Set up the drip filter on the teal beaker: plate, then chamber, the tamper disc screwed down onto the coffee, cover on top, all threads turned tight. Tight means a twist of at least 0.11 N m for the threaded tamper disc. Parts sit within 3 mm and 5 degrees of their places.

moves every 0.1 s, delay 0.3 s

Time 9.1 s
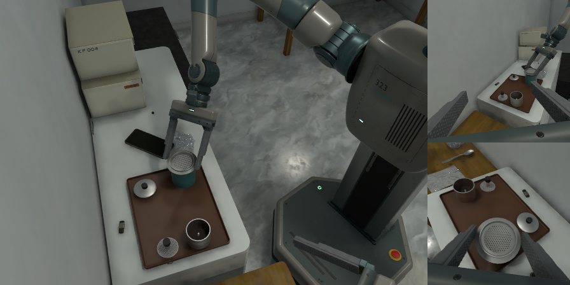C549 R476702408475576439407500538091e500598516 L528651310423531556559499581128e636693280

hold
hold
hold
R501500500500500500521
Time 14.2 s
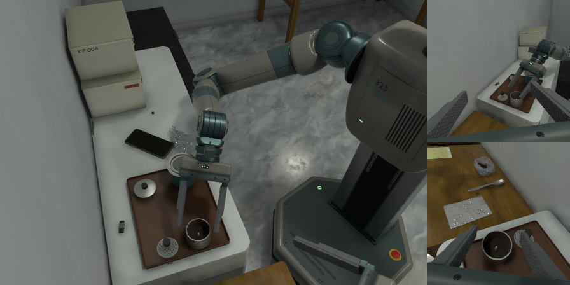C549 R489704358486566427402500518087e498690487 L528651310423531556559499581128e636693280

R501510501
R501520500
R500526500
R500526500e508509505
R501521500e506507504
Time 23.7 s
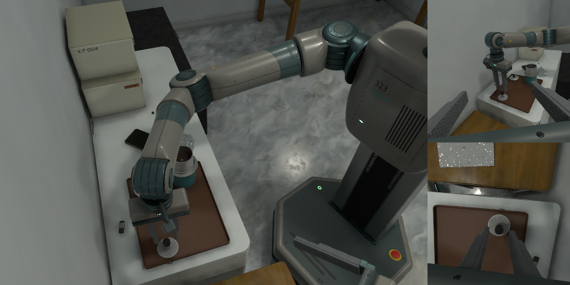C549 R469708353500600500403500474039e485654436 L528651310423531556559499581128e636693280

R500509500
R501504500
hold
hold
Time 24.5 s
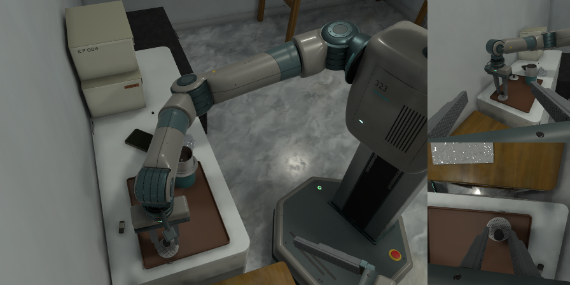C549 R469715353500600500403500474038e485657436 L528651310423531556559499581128e636693280

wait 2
R501495502500498501500 L499501506
R501490503500496501500 L496504512
R501482505500491500500 L491509523500501501500
R501474507500486500500 L486514533
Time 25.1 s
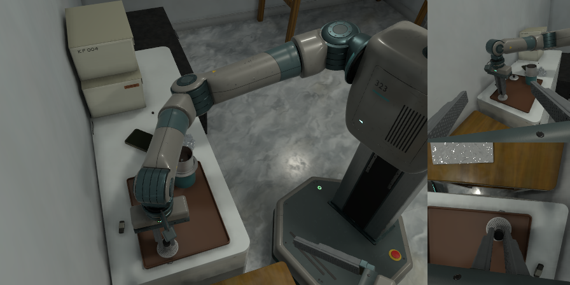C549 R469715353500600500403500474019e485657436 L528651310423531556559499581128e636693280

R501466509500482500500 L481519543500502501500
R502461511500479500500e494474507 L478521549
R503461513500477499500e494471509 L477523552501502501500
R503463517500477499500e493465515 L476523553
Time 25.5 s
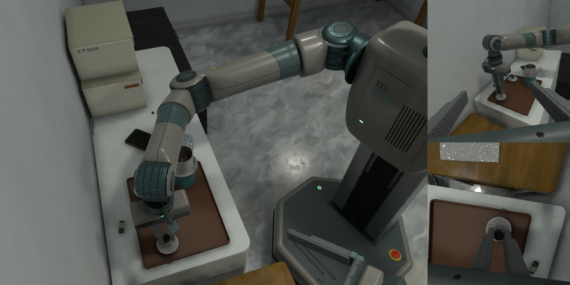C549 R469710355500600500406500465019e484655437 L525654317423530557559499581128e634696283

R504469523500477499500e493467520 L476523553501502501500
R505474528500477499500 L477523553e477522533
R506479534500477499500 L477523553501502501500
R506482538500477500500 L477522553
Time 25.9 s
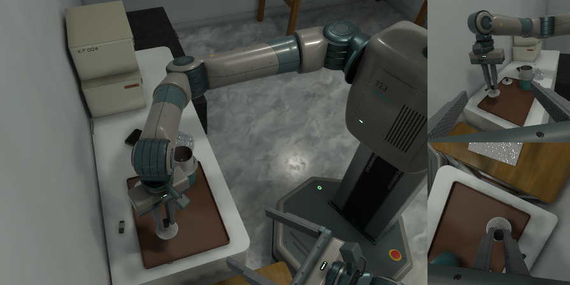C549 R470695360499600500422500438019e481641444 L515664337424529559561499579128e624705294

R506484540501477500500e496488536 L477525553500502501500
R506485539501477500500e498485535 L477523553500502501500
R506484539501477499500e500486536 L477524552501502501500e481517538
R507485539501477499500 L477524552501501501500
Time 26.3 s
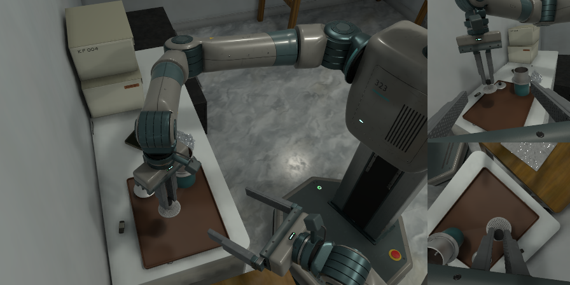C549 R471688372499600499443499418019e480636458 L506673357426528561563499578128e617712307

R507485539500477499500 L477524552501501501500
R507484539500477500500 L477522552500501501500
R506484539501477500500 L477522552500502501500
R507485539501477500500 L477523551500502501486
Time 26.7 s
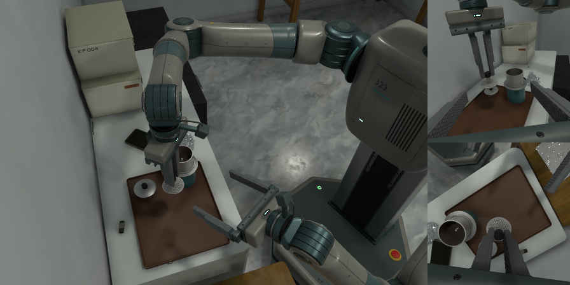C549 R473683386500600500470500405019e480632471 L497682376427526563565499576128e610718320

R507488536501478499500 L474522549
R506492533501478499500 L471520547501501501482
R505500526501479500500 L470516542
R504506519501482500500 L471513534500500501492e480496532
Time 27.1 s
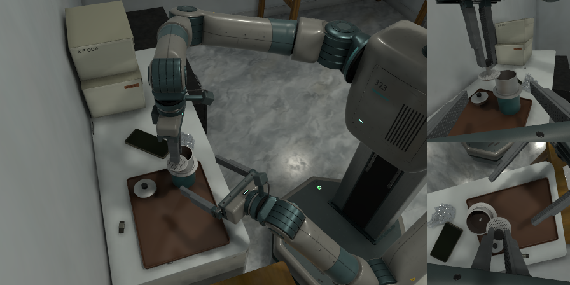C549 R475678399499600500495500400019e481631481 L489689393428525564567500575114e605720331

R502509510500487500500 L477509524
R502508504500491500500 L484505515
R502505501500495500500 L493502507
R502502500
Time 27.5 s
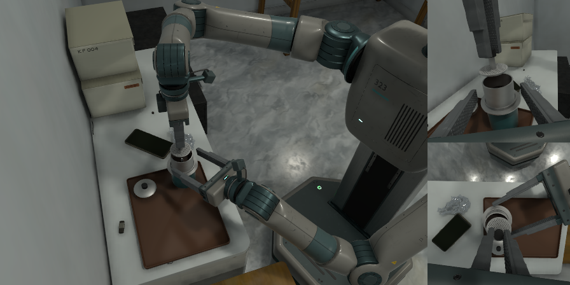C549 R476678409500600500521500402019e483631491 L478696408428524566568500574087e598720343

hold
hold
hold
hold
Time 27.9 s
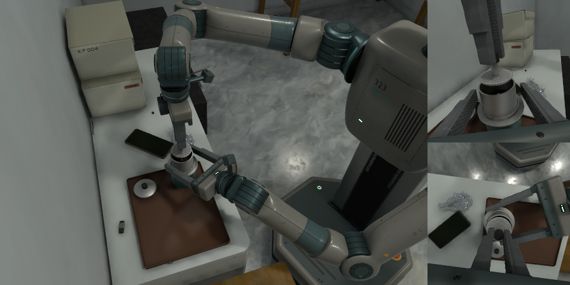C549 R477680410500600500529500404019e483633492 L474698413428524565567500574087e595719347

L501498499
R502498499 L502497499
hold
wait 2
R501500499 L500499500
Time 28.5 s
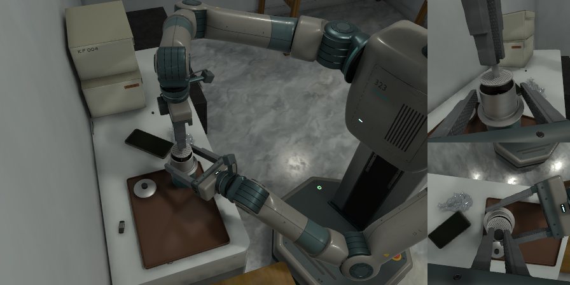C549 R477680410500600500529500404019e483633492 L474698412428524565567500574087e595719347

R501502499 L500499500500500500467
R501507499
R501512499
R501516499
R501518499
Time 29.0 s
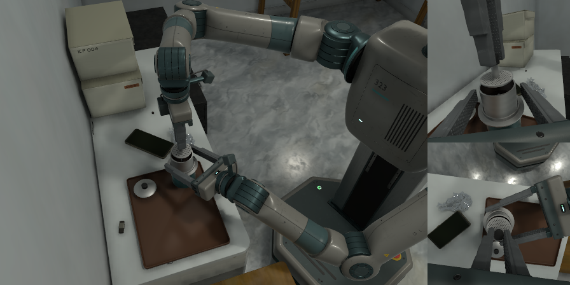C549 R477681410500600500529500404019e483633492 L474698412428524565567500574068e595719347

R501517500 L501498500
R501515500
R501511500
R502507500
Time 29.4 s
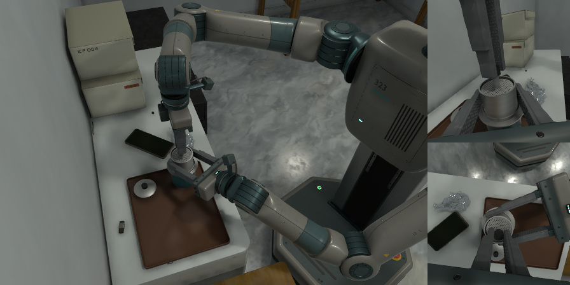C549 R477687410500600500529500404019e483636493 L474698412428524565567500574065e595719347

hold
hold
R501500499500522500500e500499501
R501500499500544500500
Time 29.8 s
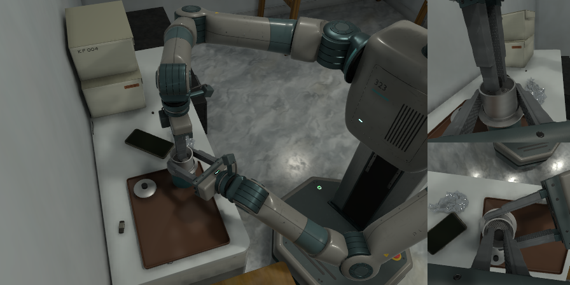C549 R477691410500600500529500404019e484638493 L474698412428524565567500574065e595719347

R501500499500559500500
R502500500500562500500
R502500500500562501500e500499501
R502500500500563501500
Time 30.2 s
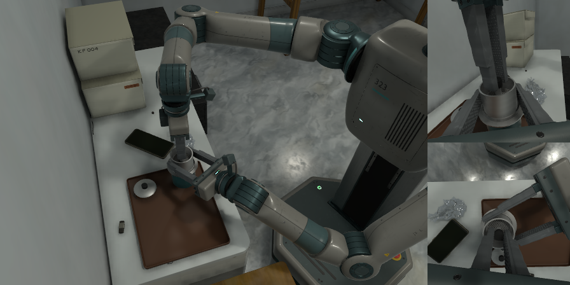C549 R476691410500600500497500400019e484637493 L474698412428524565567500574065e595719347

R501500499500563500500
R501500499499563500500
R501500499499563500500
R501500499500563501500e500499500 Le499500500
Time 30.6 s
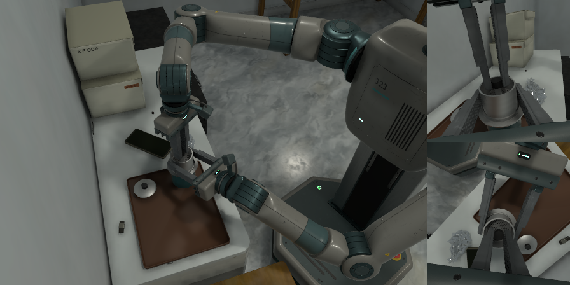C549 R477691410500600500427500432019e484637493 L474698412428524565567500574065e596719347

R501500499500563501500
R501500499500563501500
R501500500499563501500
R501500500500563501500e500500501
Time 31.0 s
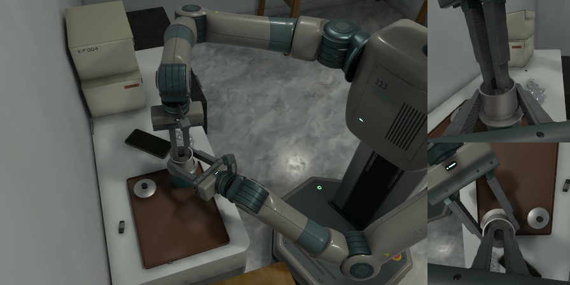C549 R477691410500600500400500494019e484637493 L474698412428524565567500574065e595719347

R501500500500563500500
R501500499500563500500
R502500499500563501500
R502500499500563501500e500499499 Le499500500
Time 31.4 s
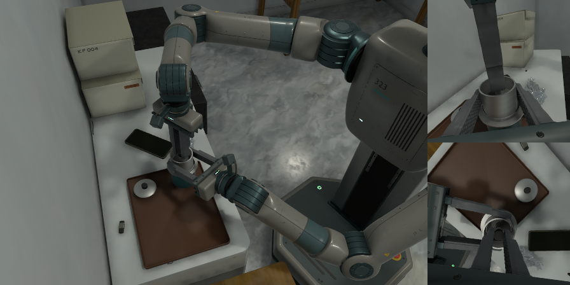C549 R477691410500600500425500566019e484637493 L474698412428524565567500574065e595719347

R502500499500563501500
R501500499500563500500
R501500500500563500500
R501500500500563500500e500499499 Le499500500
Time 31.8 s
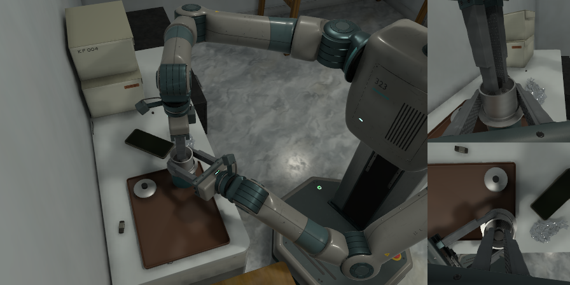C549 R477691410500600500494500600019e484636493 L474698412428524565567500574065e596719347

R501500500500563500500
R501500500500559500500
R501500500500541500500
R501500499500521501500
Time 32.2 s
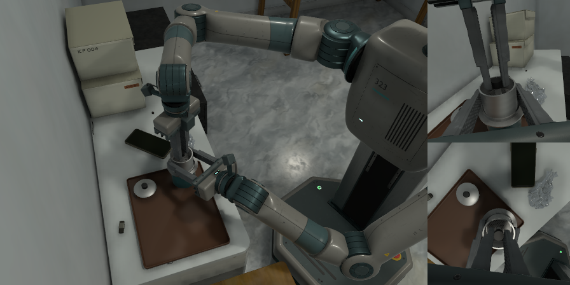C549 R477691410500600500574500567019e484636493 L474698412428524565567500574065e595719347

hold
hold
hold
R502500500500500500510
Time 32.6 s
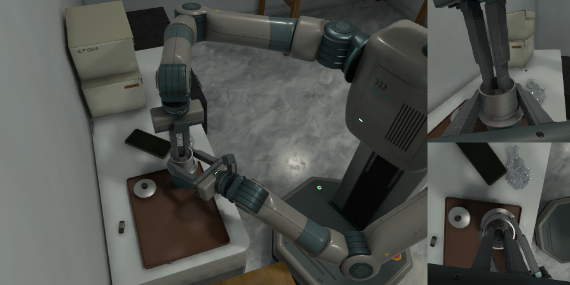C549 R476691410500600500596500528019e484636493 L474698412428524565567500574065e595719347

hold
hold
hold
R501499499500496500500
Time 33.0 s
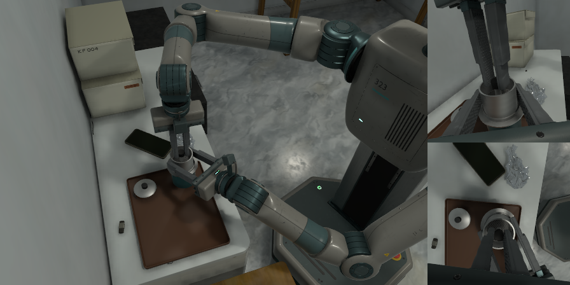C549 R477691410500600500596500526029e484636493 L474697412428524565567500574065e595719347

R501499499500478500500
R501499500500458500500
R501498500500445500500e500500501
R501498500500440500500
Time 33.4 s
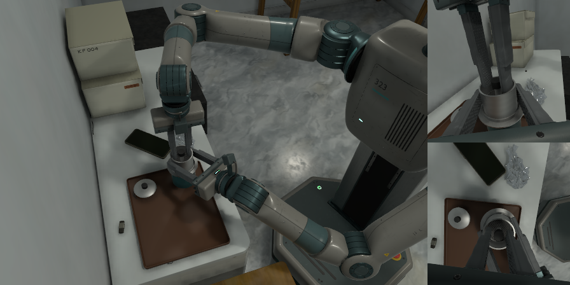C549 R477692410500600500594500535029e484636493 L474697412428524565567500574065e595719347

R501499500500439500500
R502499500500439501500
R501499500500439501500
R501499500500439500500e500499500 Le499500500
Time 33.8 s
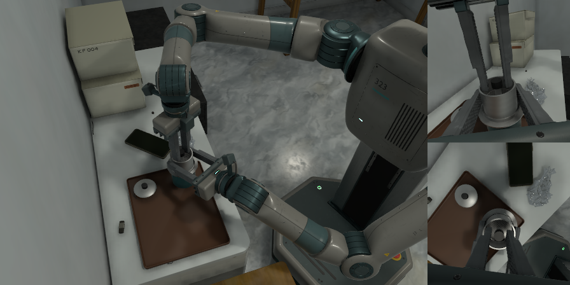C549 R476691410500600500556500583029e484636493 L474697412428524565567500574065e595719347

R501499500500439500500
R501498500500439500500
R502498500500439500500
R502499500500439500500
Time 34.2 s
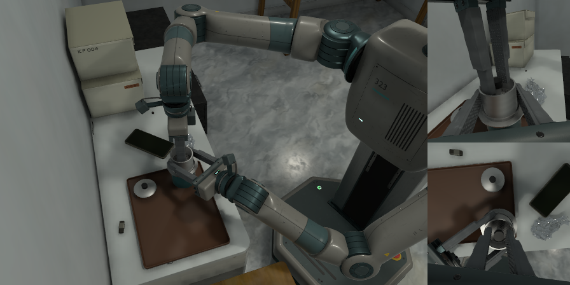C549 R476692410500600500473500596029e484636493 L474698412428524565567500574065e595719347

R502499499500439500500
R501499499500439500500e499498499
R501499500500439500500 Le498500500
R501499500500439500500
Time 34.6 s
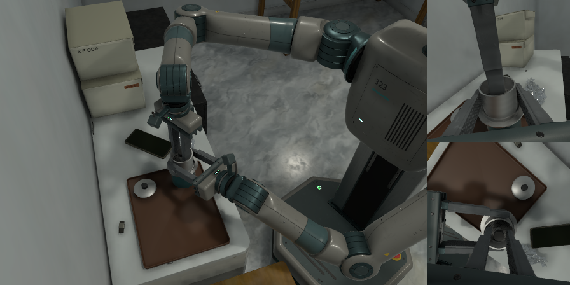C549 R477692410500600500419500558029e484637493 L474697412428524565567500574065e595719347

R501498500500439500500
R502499500500439500500
R501499500500439500500
R501499500500439500500
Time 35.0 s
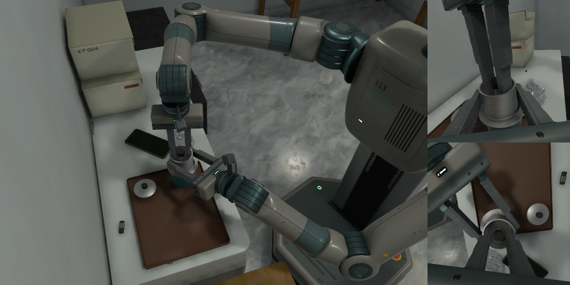C549 R477692410500600500403500476029e484636493 L474697412428524565567500574065e595719347

R501499500500439500500
R502498500500439500500
R502498500501439500500
R502499500501439501500
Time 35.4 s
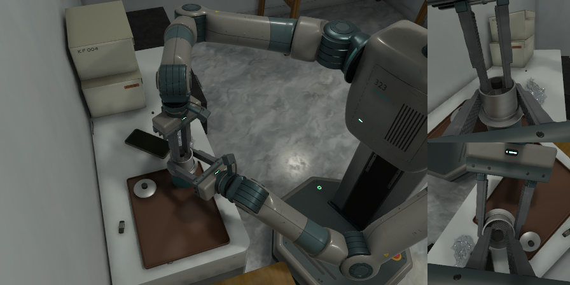C549 R476692410500600500447500415029e484637493 L474698412428524565567500574065e595719347

R501499499500439501500
R501499499500442500500e500500501
R501498500500460500500
hold
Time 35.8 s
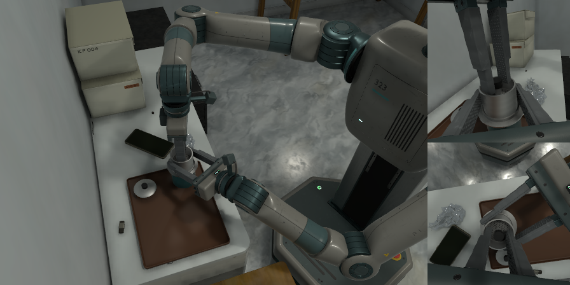C549 R477692410500600500521500402029e484638493 L474697412428524565567500574065e595719347

R501499500
R501499500500499500479
hold
hold
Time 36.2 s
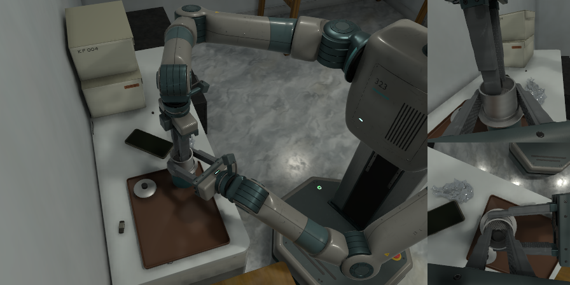C549 R477692410500600500554500416029e484637493 L474697412428524565567500574065e595719347

hold
R501499499500504500500
R501499499500521500500
R501499500500541500500
R501499500500555500500
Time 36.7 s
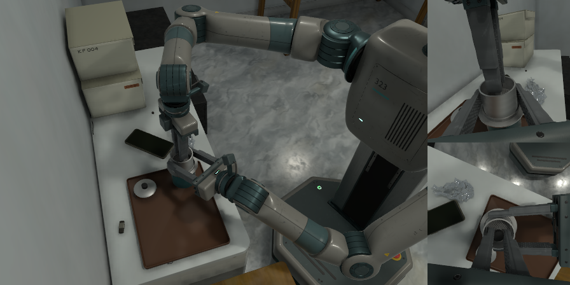C549 R477692410500600500553500415019e484637493 L474698412428524565567500574065e595719347

R502499500500560500500e500498499 Le499500500
R502499500500561500500
R502499500500561500500
R501499499500561500500
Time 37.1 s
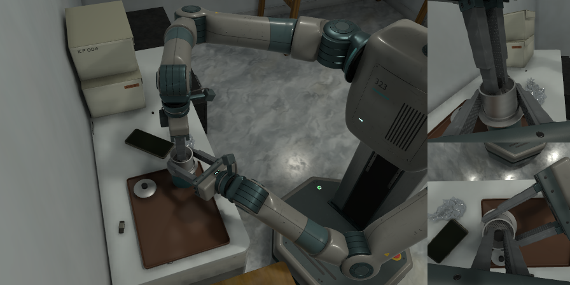C549 R476692410500600500506500400019e484638493 L474698412428524565567500574065e595719347

R501499500500561500500
R501499500500561500500
R502499500500561500500e500498500 Le499500500
R502499500500561500500
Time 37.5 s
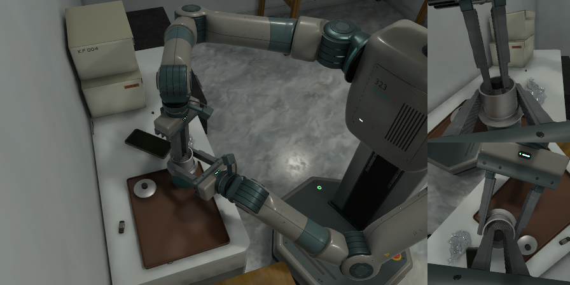C549 R476692410500600500428500431019e484637493 L474698412428525565567500574065e595719347

R502499499500561500500
R501499499500562500500
R501499499499562500500
R501499500499561500500e500498500
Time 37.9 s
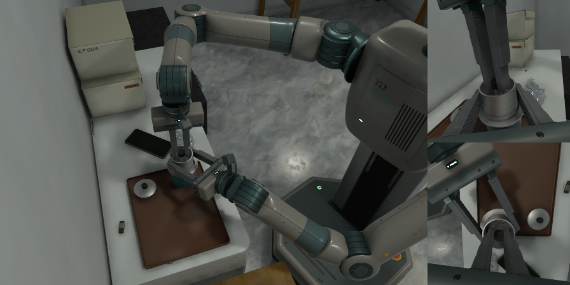C549 R477692410500600500400500491019e484637493 L474698412428525565567500574065e595719347

R502499500500561500500
R502499500500561500500
R501499499500561500500
R501499499500561501500
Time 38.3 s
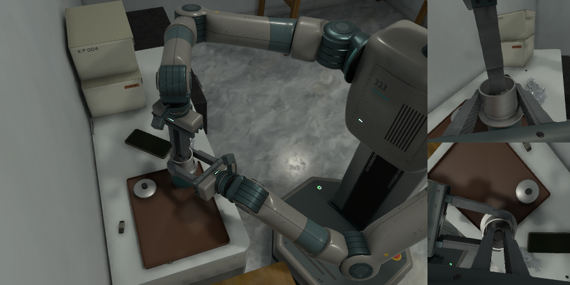C549 R477692410500600500429500570019e484636493 L474698412428525565567500574065e595719347

R501499500500561501500
R502499500499561501500e500498499
R501499500499561500500
R501499500499561500500
